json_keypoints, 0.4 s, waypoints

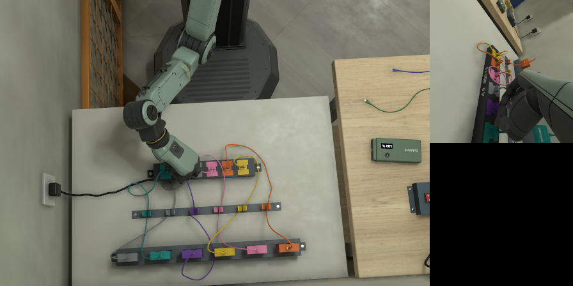R 588 -146 895, 36 -17 -92, 47 88 2, 0, tips 21 48 127, 26 64 124, 8 54 76, -14 52 67. Base. Camera 780 -58 2269, -20 1 -98, 6 100 0
{"arm": {"points": [544.4, -125.9, 1005.0, 583.0, -155.2, 894.7, 592.3, -137.5, 895.1], "thumb": [21.5, 47.6, 127.0], "index": [25.9, 63.7, 124.4], "middle": [8.4, 54.1, 75.7], "ring": [-13.7, 52.0, 67.0]}, "base": [0.0, 0.0, 0.000]}

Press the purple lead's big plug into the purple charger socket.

{"arm": {"points": [547.1, -126.1, 993.8, 584.5, -155.7, 883.2, 594.1, -137.7, 883.5], "thumb": [24.3, 62.6, 120.0], "index": [27.0, 56.3, 123.9], "middle": [8.4, 54.1, 75.6], "ring": [-13.7, 51.3, 67.3]}}
